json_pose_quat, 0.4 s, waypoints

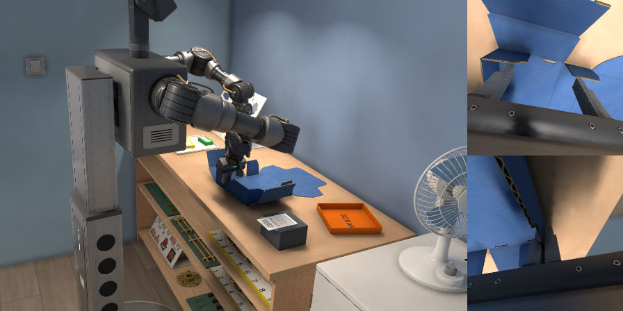R 435 61 845, 0 42 -91, -100 0 -1, 2. L 541 134 906, 0 0 -100, 100 1 0, 94. Base. Camera -500 -1391 1629, 52 77 -36, 84 -54 6
{"right": {"position": [0.435, 0.061, 0.845], "rotation": [0.155, -0.692, 0.688, 0.151], "gripper": 0.002}, "left": {"position": [0.541, 0.134, 0.906], "rotation": [0.002, 0.704, 0.710, 0.000], "gripper": 0.094}, "base": [0.000, 0.000, 0.000]}

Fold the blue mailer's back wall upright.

{"right": {"position": [0.435, 0.061, 0.843], "rotation": [0.152, -0.693, 0.688, 0.153], "gripper": 0.000}, "left": {"position": [0.620, 0.135, 0.907], "rotation": [0.002, 0.705, 0.710, 0.000]}}
